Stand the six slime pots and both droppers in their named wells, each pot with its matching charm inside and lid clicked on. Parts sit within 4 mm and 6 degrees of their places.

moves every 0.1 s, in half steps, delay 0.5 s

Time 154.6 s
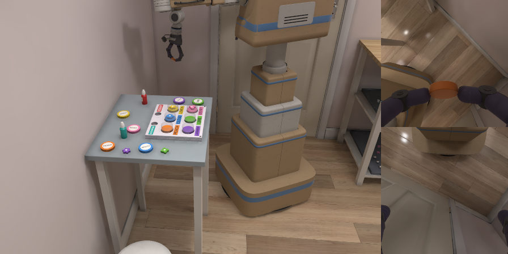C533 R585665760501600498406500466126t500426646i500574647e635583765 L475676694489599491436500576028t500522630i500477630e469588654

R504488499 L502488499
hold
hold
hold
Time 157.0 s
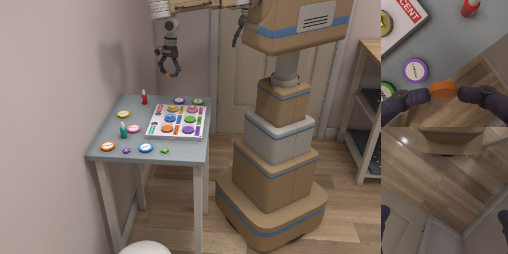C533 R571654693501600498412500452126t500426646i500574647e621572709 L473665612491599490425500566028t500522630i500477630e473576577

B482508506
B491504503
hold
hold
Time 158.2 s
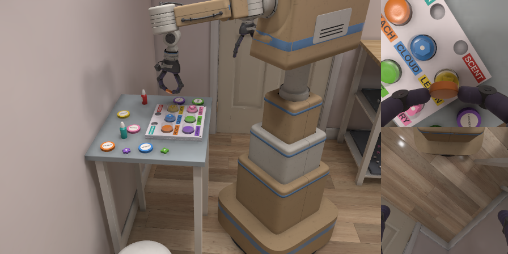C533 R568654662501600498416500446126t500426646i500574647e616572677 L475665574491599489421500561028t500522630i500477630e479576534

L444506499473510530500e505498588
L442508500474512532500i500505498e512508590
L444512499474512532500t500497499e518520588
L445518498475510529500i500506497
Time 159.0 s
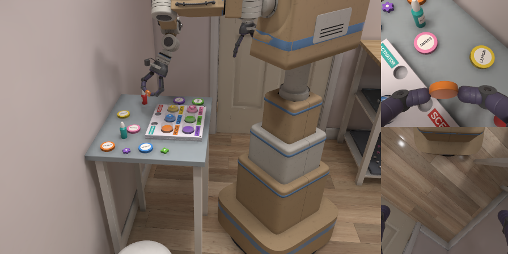C533 R568654662501600498416500446126t500426646i500574647e616571677 L451667573455580462431495572028t500522630i500478630e478572563

L474548500476512527500e571616543
L485552500478510526500e588628525
L495544493482508520500e590618514
L502536499489508515500e590600505
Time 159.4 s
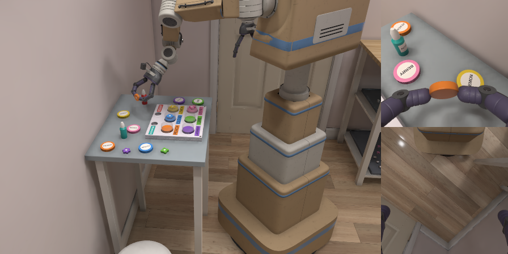C533 R568654662501600498416500446126t500426646i500574647e616572677 L437673573435558451438496578028t500522630i500478629e486586581

L506524498491506510500e594588499
L509512490492502507500
hold
L506498489t500497498i500503499
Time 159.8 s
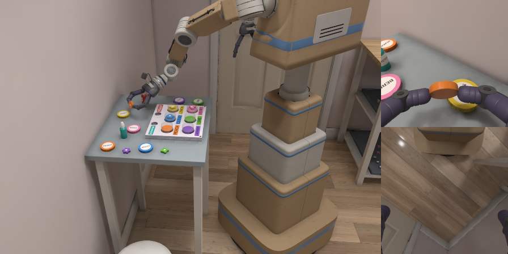C533 R568654662501600498416500446126t500426646i500574647e616572677 L432681573424539448443498582028t500522630i500478629e497604588

L504498494t500498499i500502500
hold
hold
hold
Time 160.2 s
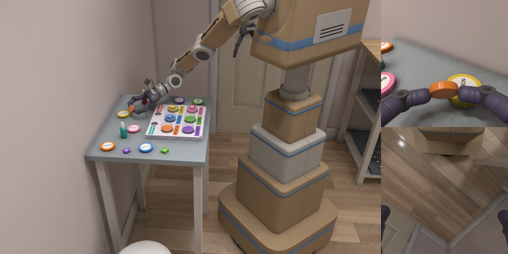C533 R568654662501600498416500446126t500426646i500574647e616572677 L431685573420531449446499584028t500522630i500478629e514621588

hold
L506496498
L506500498
L505504496499500498500
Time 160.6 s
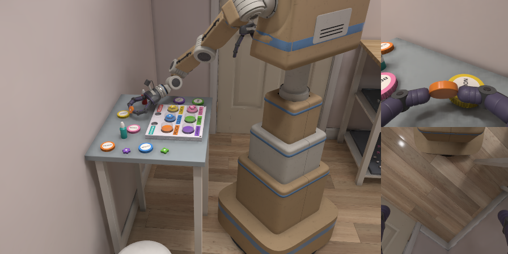C533 R568654662501600498416500446126t500426646i500574647e616572677 L431685573420531449446500584028t500522630i500477630e515622588

L505504496
L506504498
L504504499
L503504497
L503504497e489496494
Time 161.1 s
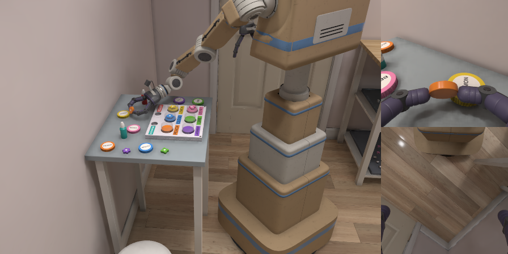C533 R568654662501600498416500446126t500426646i500574647e616572677 L432686573420531448446500584028t500522630i500477630e516622588

L504504499e486496493
L504500499e488496492
L503498497e491498495
Le495498498
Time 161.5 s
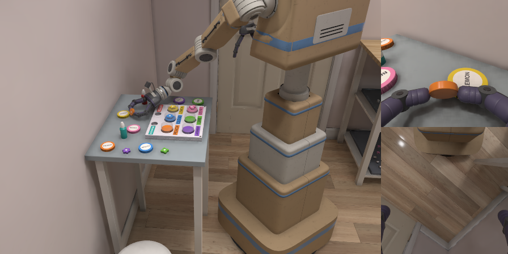C533 R568654662501600498416500446126t500426646i500574647e616572677 L432688573420531448446501584028t500522630i500477630e515622588

hold
L504492499
hold
hold
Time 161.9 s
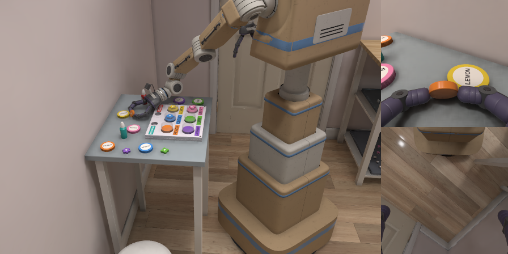C533 R568654662501600498416500446126t500426646i500574647e616572677 L432690573420531448446501584028t500522630i500477630e513621586

hold
hold
hold
L506494498501500502500t500499499i500502499
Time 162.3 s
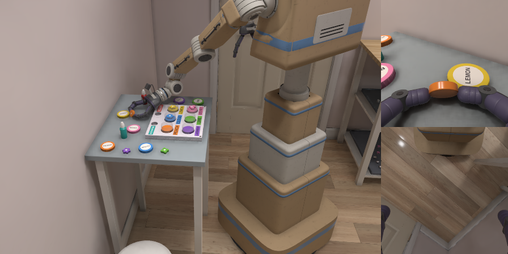C533 R568654662501600498416500446126t500426646i500574647e616572677 L432690573420531448446500584028t500522630i500477630e512621586

Lt500500499i500501500e494498496
L507492497501500502500t500502500i500498500
L506490500t500504500i500495500e488494496
Lt500508501i500493500e488494496
L506492500t500506500i500495500
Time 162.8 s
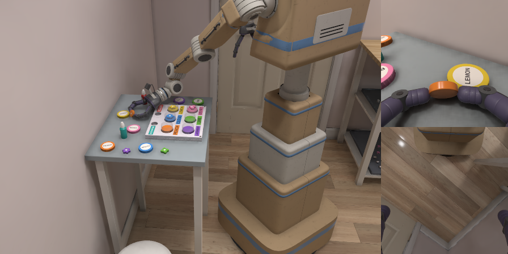C533 R568654662501600498416500446126t500426646i500574647e616572677 L432690573420531448446500584028t500522630i500477630e512621586

hold
hold
hold
hold
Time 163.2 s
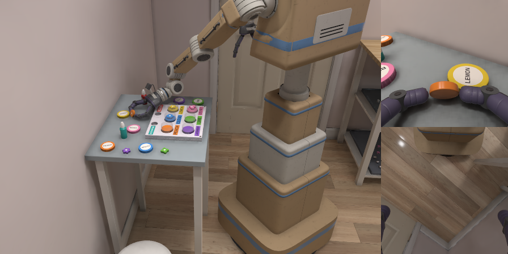C533 R568654662501600498416500446126t500426646i500574647e616572677 L432690573420531448446500584035t500525630i500474630e511620585

hold
hold
L505492496
L507490495
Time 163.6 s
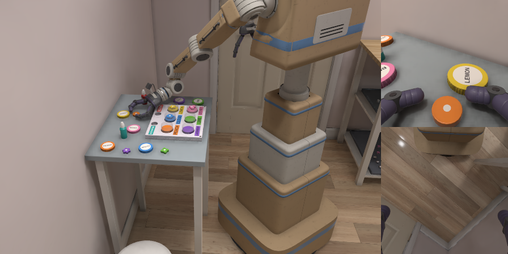C533 R568654662501600498416500446126t500426646i500574647e616572677 L433690573420531448446500584044t500530630i500470630e510620585

L505490496
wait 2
L504482499502502499500
L504470499504502494500
L503472497509504484500
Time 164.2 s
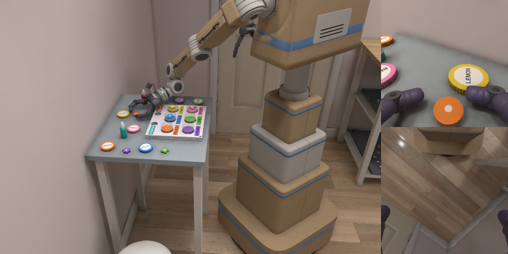C533 R568654662501600498416500446126t500426646i500574647e616572677 L433689573420531448446500584044t500530630i500470630e509619585

L503480497512506471500
L502486495514508466500
L503488497514508464500
L506490498514508464500
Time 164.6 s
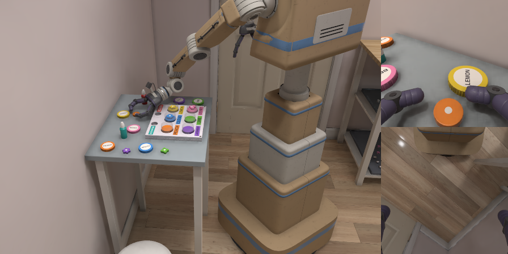C533 R568654662501600498416500446126t500426646i500574647e616572677 L433688573420532450447499585044t500530630i500470630e508618585

L505490502516508465500
L505490502516508465500
L503490503516508464500
L503492503516508464500
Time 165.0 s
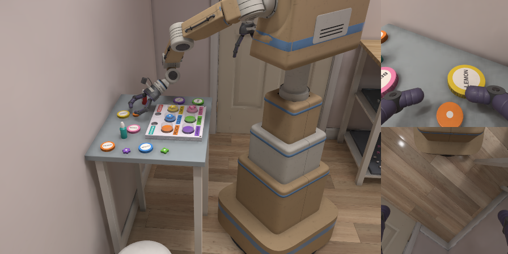C533 R568654662501600498416500446126t500426646i500574647e616572677 L433685573425551457451502587044t500530630i500470630e491605576

L505494502516508465500
L505494502516508465500
L506494504516510464500
L504496505516510464500
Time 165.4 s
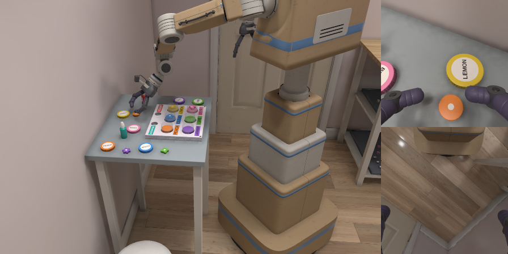C533 R568654662501600498416500446126t500426646i500574647e616572677 L434685573438572467457504590044t500530630i500470630e482593563

L505498502516508465500
L505498502516508465500
L504498500514508466500
L504498500513508473500
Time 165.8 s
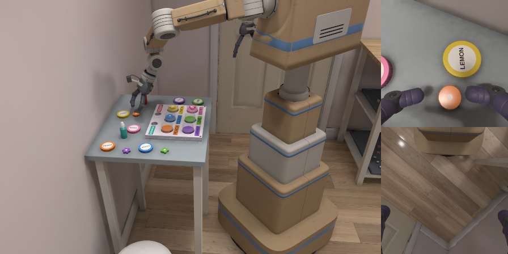C533 R568654662501600498416500446126t500426646i500574647e616572677 L435685574457588479463504593044t500530630i500470630e479586553

L504498500510506481500
L504498499506502489500
hold
hold
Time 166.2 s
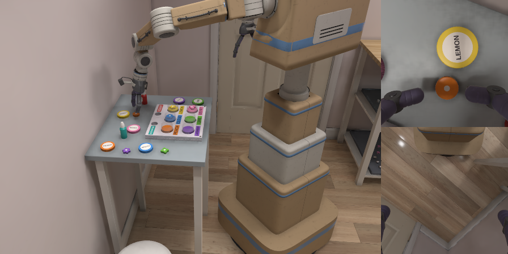C533 R568654662501600498416500446126t500426646i500574647e617572677 L436686576479598492470502595044t500530630i500470630e478583548

hold
hold
hold
L504498500
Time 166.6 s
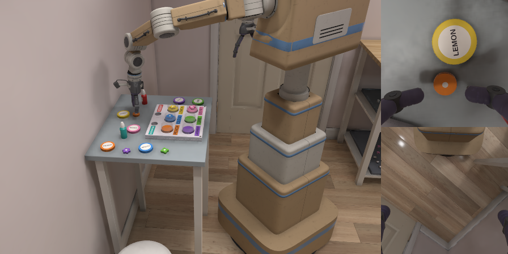C533 R568654662501600498416500446126t500426646i500574647e617572677 L436686576491600498473499596044t500530630i500470630e478584550

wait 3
L504514500
L507532501
L507534501498500501500
L504524500
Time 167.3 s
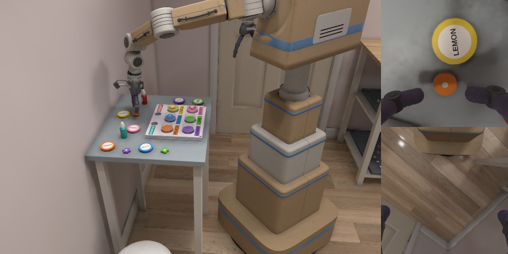C533 R568654662501600498416500446126t500426646i500574647e617572677 L436686576491600498473499596044t500530630i500470630e478584550

L504510499
hold
hold
Lt500493500i500504500
